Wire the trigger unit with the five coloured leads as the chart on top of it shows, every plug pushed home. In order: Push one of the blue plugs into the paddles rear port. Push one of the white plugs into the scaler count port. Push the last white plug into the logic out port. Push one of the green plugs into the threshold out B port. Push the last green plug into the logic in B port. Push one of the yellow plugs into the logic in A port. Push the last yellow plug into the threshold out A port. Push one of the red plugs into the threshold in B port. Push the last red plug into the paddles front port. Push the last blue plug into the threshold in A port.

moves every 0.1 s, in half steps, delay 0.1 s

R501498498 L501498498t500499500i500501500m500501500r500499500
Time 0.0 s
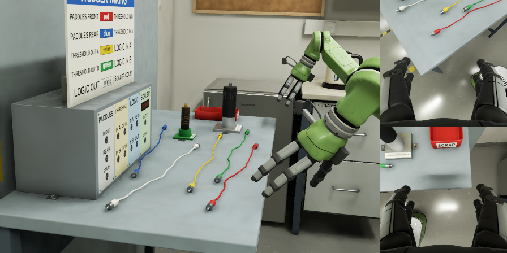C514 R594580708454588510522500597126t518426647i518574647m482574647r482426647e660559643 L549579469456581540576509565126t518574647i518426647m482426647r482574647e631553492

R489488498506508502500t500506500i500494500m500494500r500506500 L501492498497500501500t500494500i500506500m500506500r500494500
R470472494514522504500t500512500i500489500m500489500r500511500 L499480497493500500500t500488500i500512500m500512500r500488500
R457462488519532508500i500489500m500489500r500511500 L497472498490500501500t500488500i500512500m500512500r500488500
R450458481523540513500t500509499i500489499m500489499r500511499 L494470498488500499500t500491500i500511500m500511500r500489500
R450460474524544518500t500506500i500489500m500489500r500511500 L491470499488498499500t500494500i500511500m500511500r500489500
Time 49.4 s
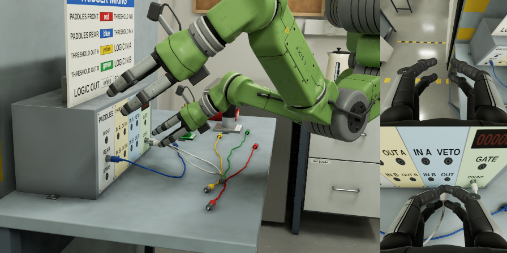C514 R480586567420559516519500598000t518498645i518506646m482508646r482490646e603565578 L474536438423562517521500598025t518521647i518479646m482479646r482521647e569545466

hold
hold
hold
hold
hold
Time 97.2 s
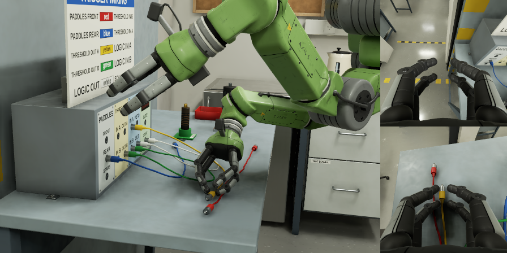C514 R515600511471565430408500538014t518485646i518515646m482515646r482485646e606564579 L474535438423562517521500598025t518521647i518479647m482479647r482521647e571540468

R502502497498500499500
Rr500498501
Rt500505500i500495500m500496501r500504501
hold
Rt500505500i500495500m500496500
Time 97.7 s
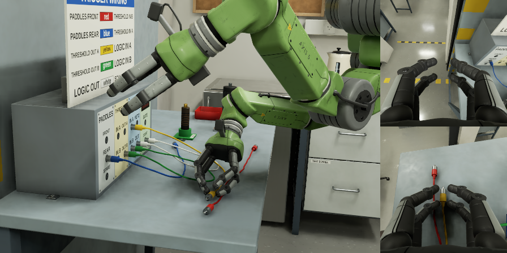C514 R515600510471564429408500539014t518485647i518515647m482515646r482485646e606564579 L474535438423562517521500598025t518521647i518479647m482479647r482521647e571540468

Rt500505500i500495500m500494500r500506500
Rt500505500i500495500m500494500r500506500
Rt500505500i500495500m500494500r500506500
Rt500501500i500498500m500497499r500503499
Rt500508495i500486493m500484492r500516492
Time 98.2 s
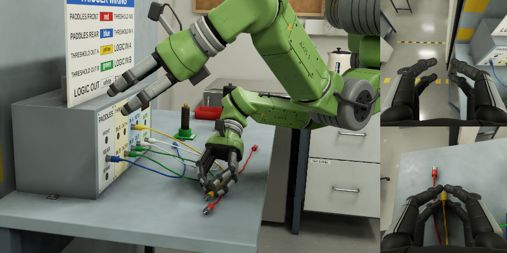C514 R515600510471564429408500539000t518493647i518508647m482510648r482490648e606564579 L474535438423562517521500598025t518521647i518479647m482479647r482521647e571540468

Rt500520487i500470480m500468479r500533479
Rt500526484i500463474m500461473r500540473
Rt500533475i500455460m500452458r500549458
Rt500533476
Rt500532476
R502488504500502500500i500455461
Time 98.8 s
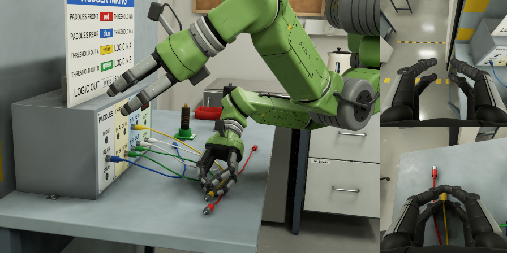C514 R515600510471564429408500539000t518497645i518505645m482509647r482491647e606564579 L474535438423562517521500598025t518521647i518479647m482479647r482521647e571540468

R502464508500504500500
R490446515499512502500
R476452522500522500500 L503498502
R466460526500532500500
R461466527500536500500
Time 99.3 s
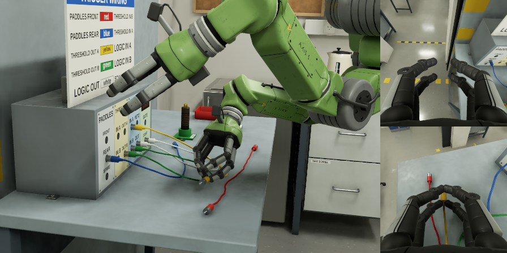C514 R511591513463564433413500549000t518497645i518505645m482509647r482491647e607563579 L474536438423562517521500598025t518521647i518479647m482479647r482521647e571540468

R461470527502538501500
R461472527502538501500
R462474528500538500500
R465474527499536502500
R468476527501536503500
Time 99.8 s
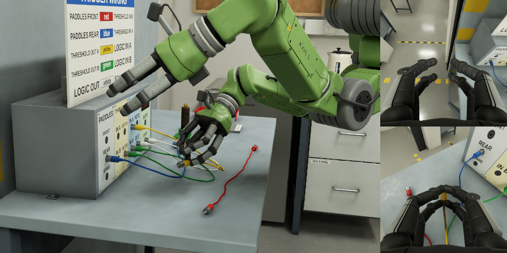C514 R499583520443565450434501575000t518497645i518505645m482509647r482491647e606561578 L474536438423562517521500598025t518521647i518479647m482479647r482521647e571540468

R470480528502538501500
R471480529500538500500
R473482530500538500500
R473484530500538500500
R474484528500538500500
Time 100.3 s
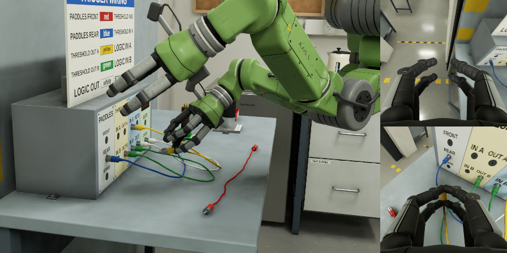C514 R490579528429565472463500593000t518497645i518505645m482509647r482491647e603559577 L474536438423562517521500598025t518521647i518479647m482479647r482521647e571540468

R476484529502538501500
R476484529502538501500
R473482530500536500500
R472482532500536500500
R469482532500536500500
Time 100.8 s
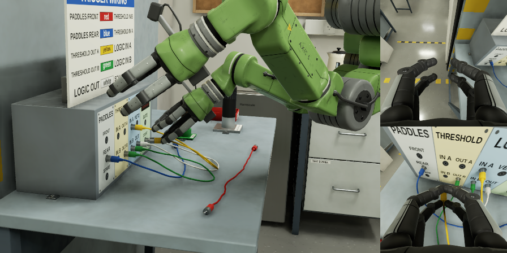C514 R482575536424565497496500600000t518497645i518505645m482509647r482491647e596557573 L474536438423562517521500598025t518521647i518479647m482479647r482521647e571540468

R466480530499536502500
R462486528501530503500
R462500521502518501500
R471508514500508500500
hold
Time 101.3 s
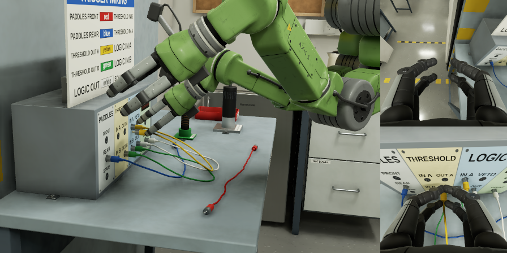C514 R472573543425564516520500598000t518497645i518505645m482509647r482491647e586554568 L474536438423562517521500598025t518521647i518479647m482479647r482521647e571540468

R501500503
hold
hold
hold
hold
R498498503500504500500
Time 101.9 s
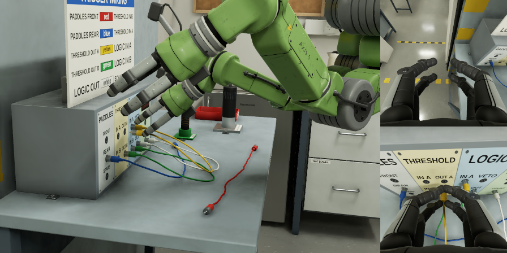C514 R471573544425564516521500598000t518497645i518505645m482509647r482491647e585554567 L474536438423562517521500598025t518521647i518479647m482479647r482521647e571540468

R494498506501508498500
R491498506501508498500
R489498505
R491498506
R491498506
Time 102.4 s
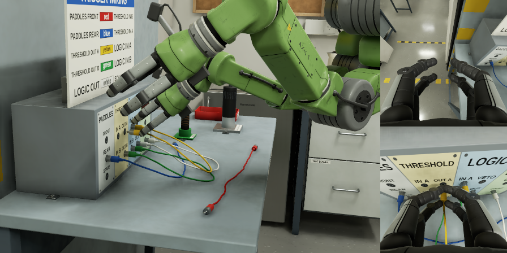C514 R469573545426565520525499597000t518497645i518505645m482509647r482491647e582553566 L474536438423562517521500598025t518521647i518479647m482479647r482521647e571540468

R489498505
R489498505
R484498506
R480500508
R478498507
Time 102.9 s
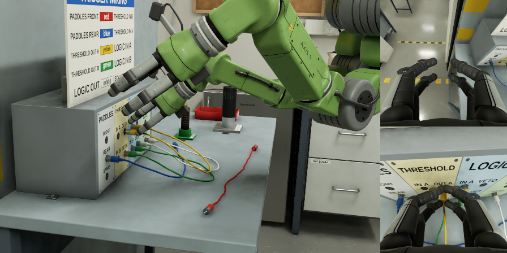C514 R467573545427565519525499597000t518497645i518505645m482509647r482491647e580552565 L475535438423561517521500598025t518521647i518479647m482479647r482521647e571540468

R477500509
hold
hold
hold
hold
